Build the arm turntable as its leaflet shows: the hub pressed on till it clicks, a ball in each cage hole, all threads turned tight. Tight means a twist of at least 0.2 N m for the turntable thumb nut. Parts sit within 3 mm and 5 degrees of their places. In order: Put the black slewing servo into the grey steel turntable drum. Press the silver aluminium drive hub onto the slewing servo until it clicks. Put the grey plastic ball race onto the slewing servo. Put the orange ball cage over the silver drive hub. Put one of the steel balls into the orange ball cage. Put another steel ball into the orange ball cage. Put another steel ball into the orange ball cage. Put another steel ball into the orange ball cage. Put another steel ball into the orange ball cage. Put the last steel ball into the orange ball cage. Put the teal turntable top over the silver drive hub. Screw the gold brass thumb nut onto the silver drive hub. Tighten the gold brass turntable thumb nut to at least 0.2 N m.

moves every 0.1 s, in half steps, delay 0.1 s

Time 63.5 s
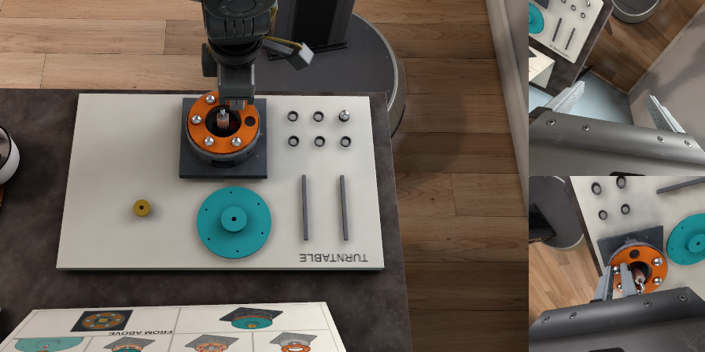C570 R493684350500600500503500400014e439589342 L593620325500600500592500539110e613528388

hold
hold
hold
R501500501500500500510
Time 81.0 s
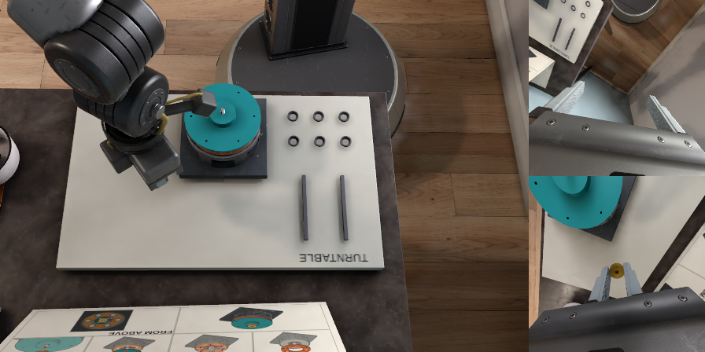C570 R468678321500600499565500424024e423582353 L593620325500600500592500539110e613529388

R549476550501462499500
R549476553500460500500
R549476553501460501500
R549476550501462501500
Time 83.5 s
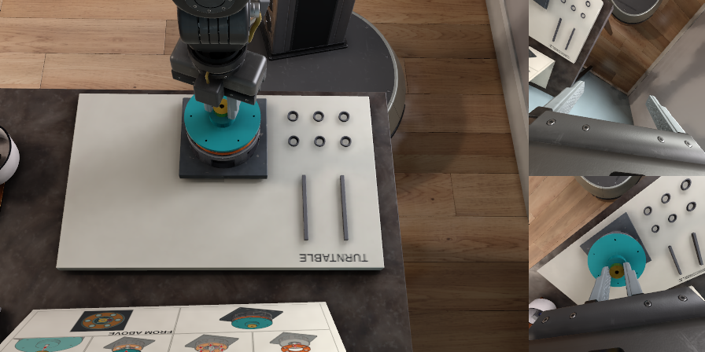C570 R488675342500600500592500460024e434580346 L593620325500600500592500539110e613528388

R500504500500614500500
R500504500500612500500
R500504500500612500500
R500504500499614499500e503502500
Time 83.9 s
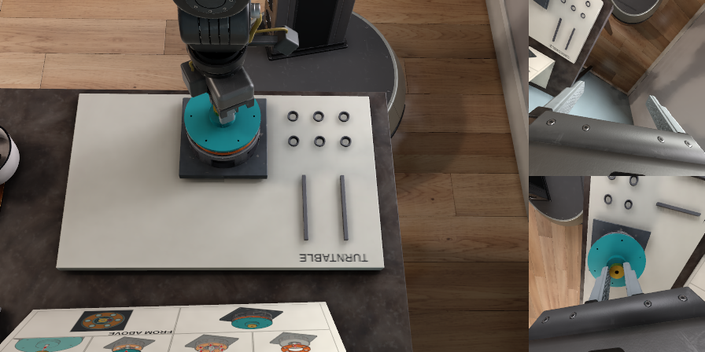C570 R488676342500600500535500406024e434580346 L593620325500600500592500539110e613528388

R500504500499616499500
R500504500500614500500
R500504500500614500500
R500504500500616500500e501504499
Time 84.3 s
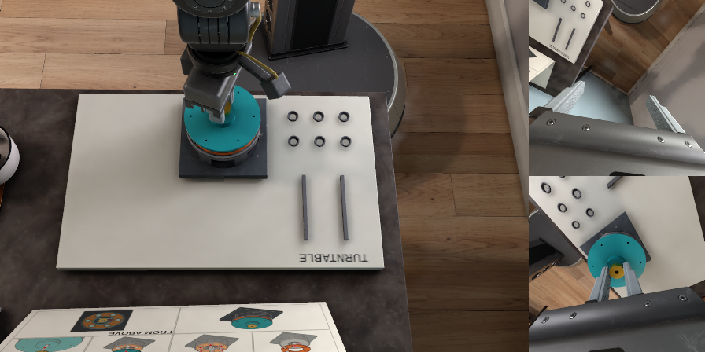C570 R488676342500600500456499410024e434580346 L593620325500600500592500539110e613528388

R500504500499616499500
R500504500499614499500e503500500
R500504500500614500500
R500504500500614500500
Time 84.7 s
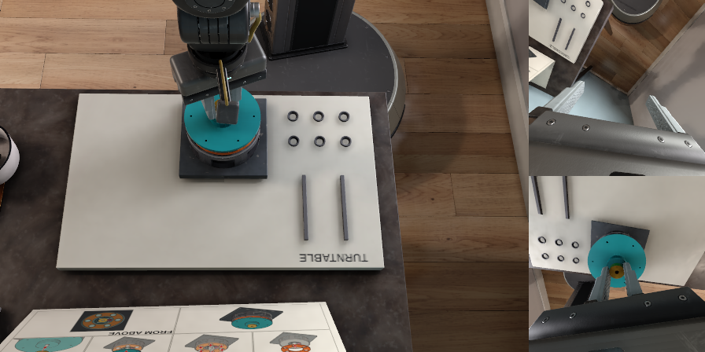C570 R488676342500600499402500480024e434581346 L593620325500600500592500539110e613528388

R500504500500614500500
R500504500500614500500e501502499
R500504500501614499500
R500504500500614500500
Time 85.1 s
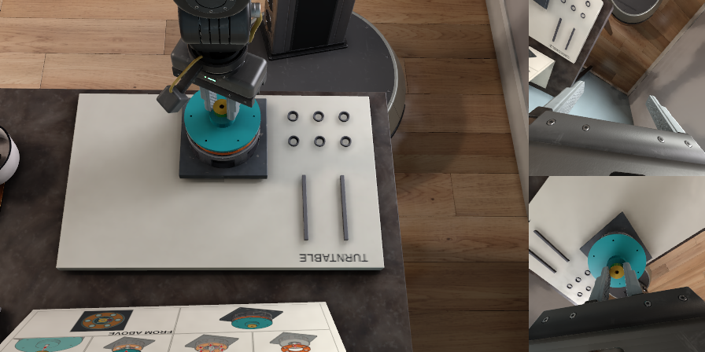C570 R488676342500600500418500558024e434581346 L593620325500600500592500539110e613528388

R500504500500614500500e501500499
R500504500500616500500
R500504500499614499500
R500504500499614499500
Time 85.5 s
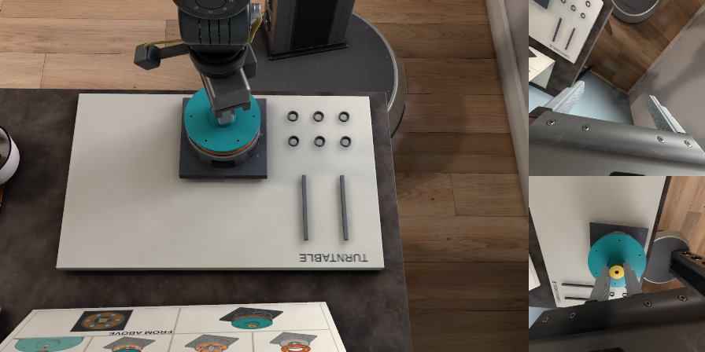C570 R488676342500600500486500599024e434582346 L593620325500600500592500539110e613528388

R500504500500614500500e501502499
R500504500501614499500
R500504500500614500500
R500504500500616500500e501504499
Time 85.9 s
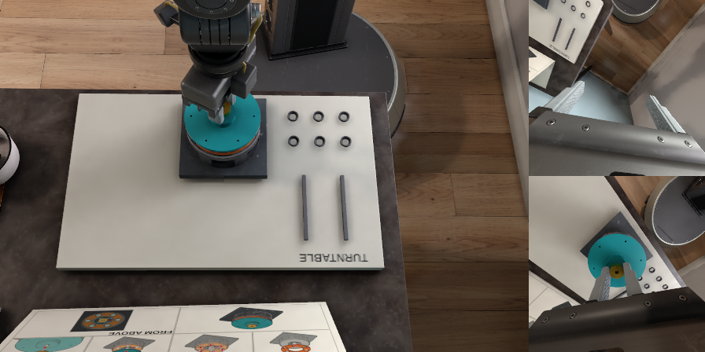C570 R488676342500600500554501584024e433582346 L593620325500600500592500539110e613528388

R500504500500606500500
R500504500499568499500
R500504500499526499500
R500504500500506500500
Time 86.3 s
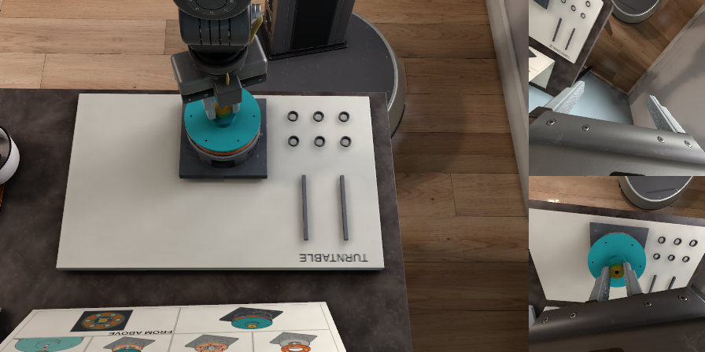C570 R488676342500600499596500529024e433582346 L593620325500600500592500539110e613528388

hold
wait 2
R500504500500500500510
hold
hold
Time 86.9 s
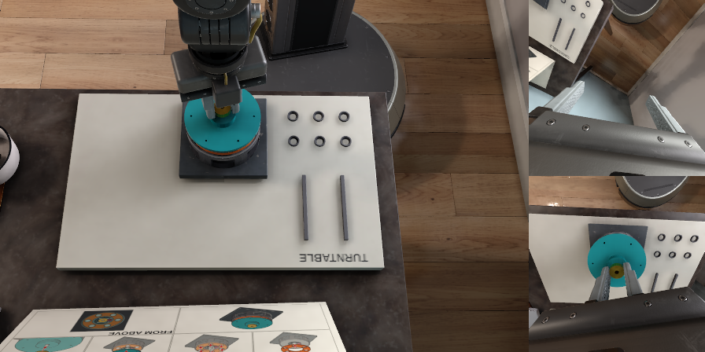C570 R488676342500600499596501528024e433582346 L593620325500600500592500539110e613528388

hold
hold
hold
R499500501500476500500
